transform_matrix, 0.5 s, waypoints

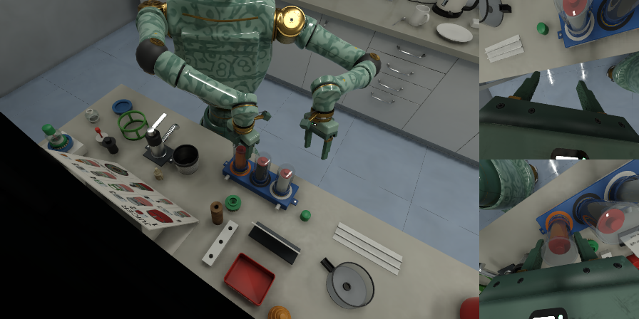R 462 98 144, 0 0 -100, 72 70 0, 56. L 469 349 177, 33 8 -94, -79 -52 -32, 72. Base. Camera 1021 99 898, -57 -1 -82, -5 100 3
right matrix: -0.697 0.717 0.002 0.462 0.717 0.697 0.002 0.098 0.000 0.003 -1.000 0.144; gripper: 0.056
left matrix: 0.514 -0.794 0.325 0.469 -0.851 -0.519 0.076 0.349 0.109 -0.316 -0.943 0.177; gripper: 0.072
base: 0.000 0.000 0.000

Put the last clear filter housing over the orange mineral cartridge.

right matrix: -0.377 0.926 0.017 0.470 0.926 0.377 0.023 0.099 0.015 0.024 -1.000 0.146; gripper: 0.048
left matrix: 0.514 -0.795 0.323 0.470 -0.851 -0.519 0.076 0.349 0.108 -0.314 -0.943 0.176
